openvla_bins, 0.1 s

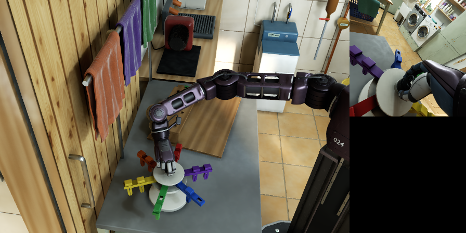R -22 181 1231, -1 76 65, 30 62 -72, 28, tips 13 19 104, 20 59 105, 5 60 105, -8 34 55, -18 33 50. Base. Camera 1093, 2 -76 -65

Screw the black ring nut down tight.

129 128 128 128 128 128 68 128 127 128 128 127 128 128 127 128 128 128 128 128 128 128 128 128 128
